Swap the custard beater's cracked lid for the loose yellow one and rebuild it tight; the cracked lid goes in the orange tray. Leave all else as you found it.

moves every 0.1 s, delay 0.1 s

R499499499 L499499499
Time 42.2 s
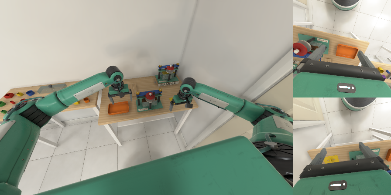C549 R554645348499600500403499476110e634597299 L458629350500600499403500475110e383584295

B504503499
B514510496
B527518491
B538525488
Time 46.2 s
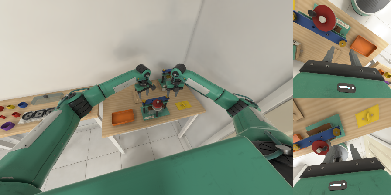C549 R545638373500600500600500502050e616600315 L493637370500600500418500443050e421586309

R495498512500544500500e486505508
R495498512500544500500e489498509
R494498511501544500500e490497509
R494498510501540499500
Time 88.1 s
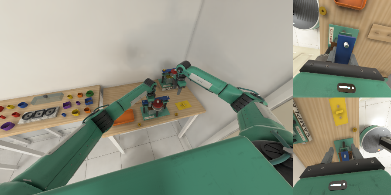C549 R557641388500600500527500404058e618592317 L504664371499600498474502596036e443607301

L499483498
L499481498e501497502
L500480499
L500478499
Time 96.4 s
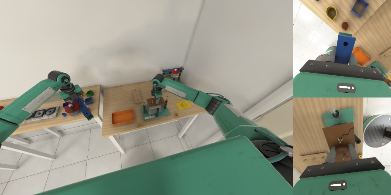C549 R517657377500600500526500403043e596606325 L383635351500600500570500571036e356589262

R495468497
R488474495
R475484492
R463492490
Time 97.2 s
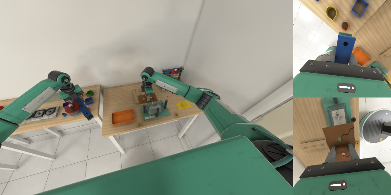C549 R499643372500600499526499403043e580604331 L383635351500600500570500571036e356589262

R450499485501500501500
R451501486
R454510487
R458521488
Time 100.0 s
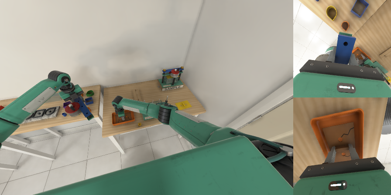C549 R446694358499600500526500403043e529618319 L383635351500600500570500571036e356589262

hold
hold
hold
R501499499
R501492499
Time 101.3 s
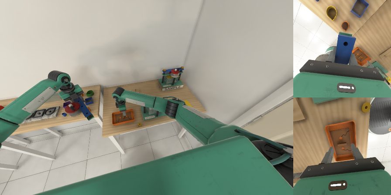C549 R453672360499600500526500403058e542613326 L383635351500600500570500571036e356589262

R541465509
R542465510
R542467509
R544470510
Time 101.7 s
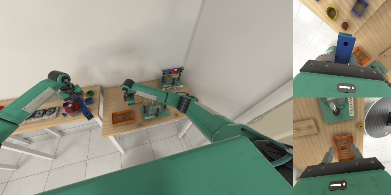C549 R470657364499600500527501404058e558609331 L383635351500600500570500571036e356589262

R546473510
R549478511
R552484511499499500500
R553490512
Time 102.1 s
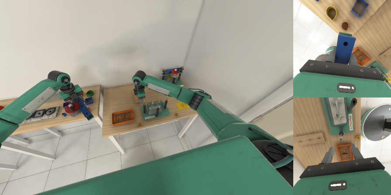C549 R489646369499600500527500404058e575604332 L383635351500600500570500571036e356589262

R553495512
R553498512
R553499512
R553499512
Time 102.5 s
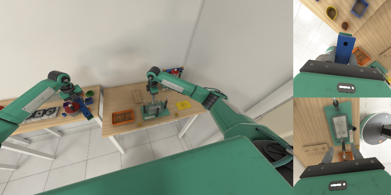C549 R511644375499600499528500404058e592601329 L383635351500600500570500571036e356589262

R553499512
R553500511500499500500
R553502512
R552507512
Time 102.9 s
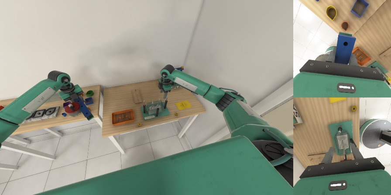C549 R530644380499600499528500404058e608597323 L383635351500600500570500571036e355589262

R550513511
R547521510
R545527510501499499500
R542530510
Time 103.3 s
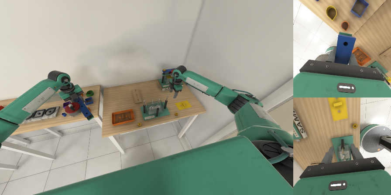C549 R554650386499600499529500404058e618595317 L383635351500600500570500571036e355589262

R541532509
R540532509500500500500
R541532509
R539531508
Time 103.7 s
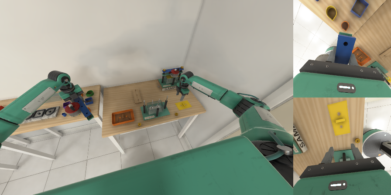C549 R571664391499600500530500404058e622597312 L383635351500600500570500571036e355589262

R536528507
R527521505
R517513503
R508505501501499500500
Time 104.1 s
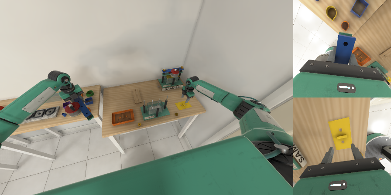C549 R585675394499600499529500404058e622599310 L383635351500600500570500571036e355589262

hold
R500499499500500500500
hold
hold
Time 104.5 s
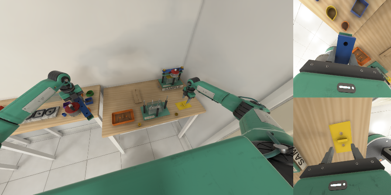C549 R588678395499600500530500405058e622599310 L383635351500600500570500571036e355589262

hold
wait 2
R499498498
hold
hold
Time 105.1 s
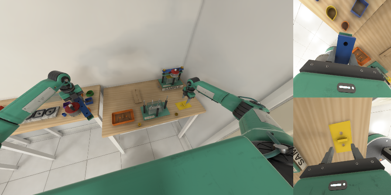C549 R588678395499600500530500405058e622599310 L383635351500600500570500571036e355589262

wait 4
R501505499
R502513499
R502521499
R502524499500499499500
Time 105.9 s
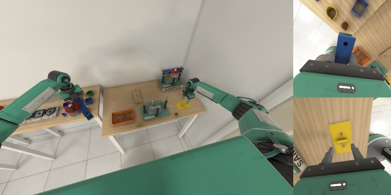C549 R589680395499600500530500405058e622600311 L383635351500600500570500571036e355589262

R501524498
R501521499
R500518498501500500500
R501514498
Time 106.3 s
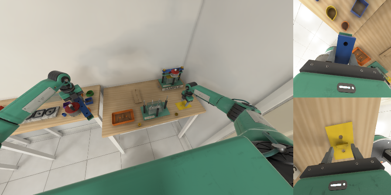C549 R589690395500600499531499405058e618604311 L383635351500600500570500571036e355589262

R500508498
hold
hold
R501498499500500500460
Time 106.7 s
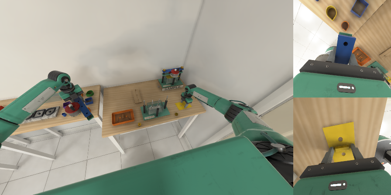C549 R589695395500600500531500405058e616606311 L383635351500600500570500571036e355589262

R501498499500500500460
R500499499500500500460
R500499499500500500490
R500499499500500500490
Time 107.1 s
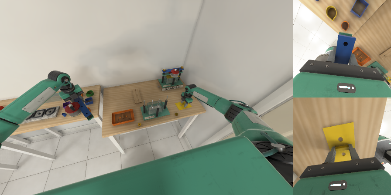C549 R589695395500600500531500405043e616606311 L383635351500600500570500571036e355589262

R500499499500500500490
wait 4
R500490498
R500480498
R500467499500500501500
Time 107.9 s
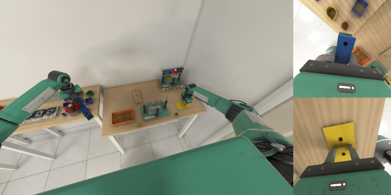C549 R589693395500600500531500405043e617606311 L383635351500600500570500571036e355589262

R498458498
R491452497500501500500
R482451495
R475452493
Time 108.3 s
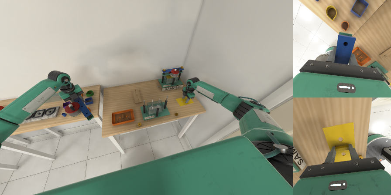C549 R586675394500600500530500405043e622599310 L383635351500600500570500571036e355589262

R473452493500501501500
R473454492
R473454492
R468458491
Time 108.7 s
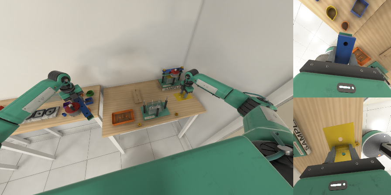C549 R575656392499600500529500404043e625594311 L383635351500600500570500571036e355589262

R463464490500501500500
R456477489
R452488487
R448495486
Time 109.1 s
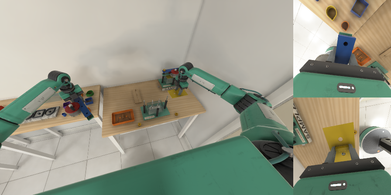C549 R559643388499600500528500404043e622592315 L383635351500600500570500571036e355589262

R449498486500501500500
R448500486
R448499486
R450498487500501501500
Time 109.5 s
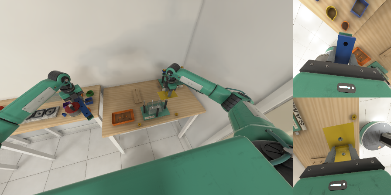C549 R537643382500600500527500404043e611596321 L383635351500600500570500571036e355589262

R454499488
R464501490
R475503492
R488509495
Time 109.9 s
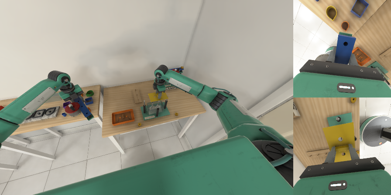C549 R519643377499600500526500404043e599600327 L383635351500600500570500571036e356589262

R497516497
R502517499
R501514499500500500500
R501507499
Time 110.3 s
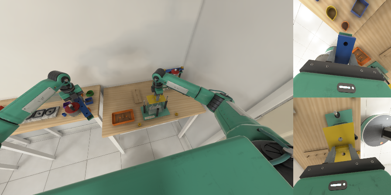C549 R517649377499600500526500404043e596603326 L383635351500600500570500571036e356589262

hold
R501499499
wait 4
R501499499
hold
R502499499
hold
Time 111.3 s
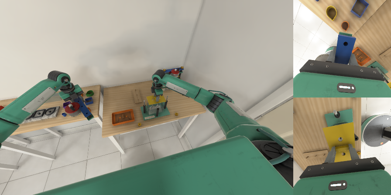C549 R517651377499600500526500404043e596603326 L383635351500600500570500571036e356589262

hold
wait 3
R500505499
R500511499
R501514498
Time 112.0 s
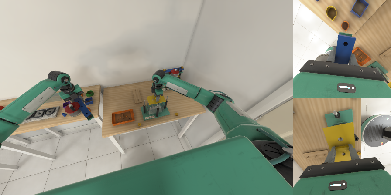C549 R517652377499600500526500404043e596604326 L383635351500600500570500571036e356589262

R501514498
R500514498
R500512499
R501507499
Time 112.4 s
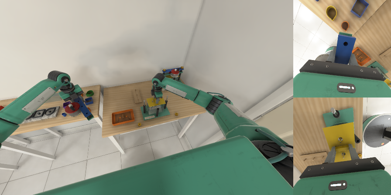C549 R517658377499600500526500404043e596606325 L383635351500600500570500571036e356589262

hold
hold
hold
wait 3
R501501499
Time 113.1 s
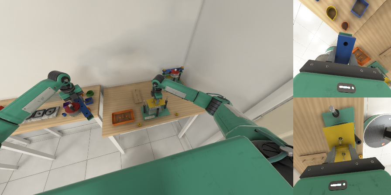C549 R517660377499600500526500404043e596607324 L383635351500600500570500571036e356589262

R501503499
R501505499
R501505499
hold
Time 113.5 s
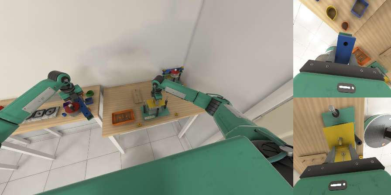C549 R517662377499600500526500404043e595607324 L383635351500600500570500571036e356589262

hold
R501499499
hold
R501500499
R501504498
R501508498
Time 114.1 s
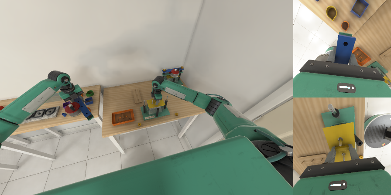C549 R517663377499600500526500404043e595608324 L383635351500600500570500571036e356589262

R501511499
R501512499
R500512499
R500510499
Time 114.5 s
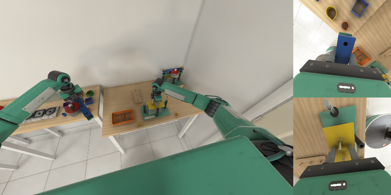C549 R517668377499600499526500404043e595609323 L383635351500600500570500571036e356589262

hold
R501501499
hold
hold
R501501499500500501513
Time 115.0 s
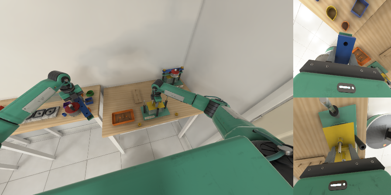C549 R517670377499600500526500404043e594610323 L383635351500600500570500571036e356589262

hold
hold
hold
R501495499
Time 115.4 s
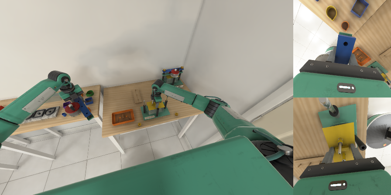C549 R517670377499600499526500404056e594610322 L383635351500600500570500571036e356589262

R501487499
R501475499
R501464499e502485509
R501459499500500499500 L505497499499499500500
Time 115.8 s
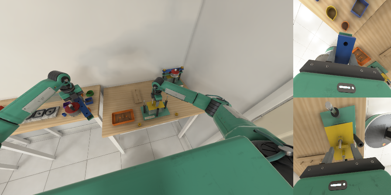C549 R517663377498600500526500404056e595609323 L383635351500600500570500571036e356589262

R501459499 L512498500499497500500
R506466498500500500494 L523499502499493499500
R515476496 L534500504499490499500
R528484493 L542500506499488500500
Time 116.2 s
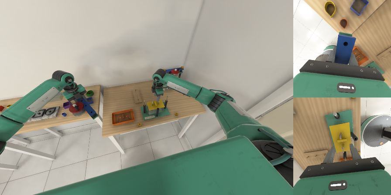C549 R518649377499600500526500404050e598602326 L388636352500600500566500575036e357590264

R540488491 L547500506499486500500
R548492489 L547500506499485499500
R550495488 L547500506499486499500
R550500488 L547500506499486499500
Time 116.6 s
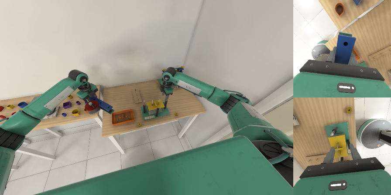C549 R533644373499600500526500404050e610598321 L405637355500600500550500587036e364594272

R548507489 L547501506499485499500
R543518490 L547501506499485499500
R534531491 L546501507499486499500
R525541493 L545501507499486499500
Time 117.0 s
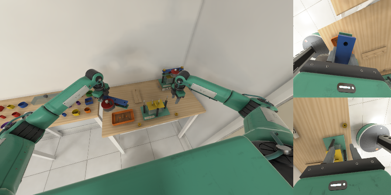C549 R554650369499600500526500404050e626594310 L427639359500600499527501596036e375598281

R519546495 L545501506499486499500
R516546495 L546501506500485499500
R515543495 L546500506500485499500
R513535495 L546500506500485499500
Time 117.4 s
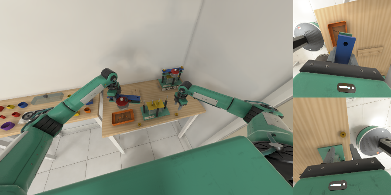C549 R562667368499600499526500404050e629597303 L444640362500600498508502600036e388601290

R509525496 L545500506500486498500
R504514497 L545500506500487498500
R500505498 L544500507500488499500e541504514
L545500509500491499500
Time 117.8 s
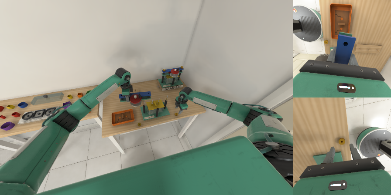C549 R566679367499600500526500404050e629600301 L466641366500600497484503599036e403602297

L544501511500493498500
L544500513501495498500
L543499514
L541499514
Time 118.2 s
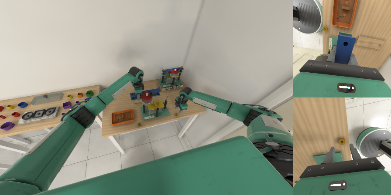C549 R566679367499600500526500404050e629601301 L482643371500600497474503597036e421601303

L538499513
L531499511501500499500
L522497508
L512497504
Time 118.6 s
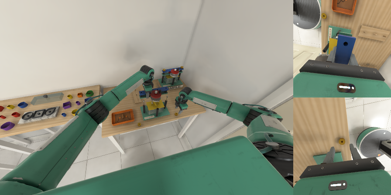C549 R565679367499600500526500404050e629601301 L500644377500600497473503596036e438596307

hold
L499497499
hold
hold
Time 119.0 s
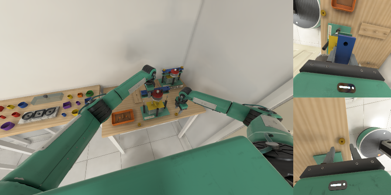C549 R565679367499600500526500404050e629601301 L502644378500600498474502596036e442594307

hold
hold
hold
R498498498 L498497498501500498500
hold
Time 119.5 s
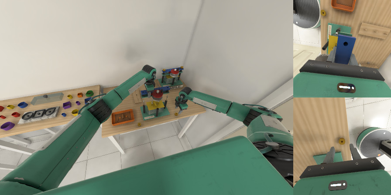C549 R565679367499600500526500404050e629601301 L502644378500600498474502597036e442594307

L498497498
hold
hold
hold
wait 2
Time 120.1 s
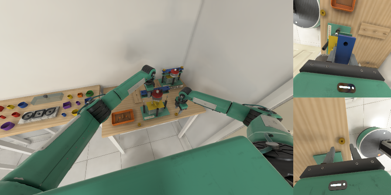C549 R565679366499600500526500404050e629601301 L502644378501600498474502597036e441595307

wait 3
R500496499500497500510
R501493499500493500500 L499496499500502499500
R502489499500487500500 L499495499500504499500
R502485500500482500500 L499494499500505499500
R503480501500476500500 L499494500500507499500
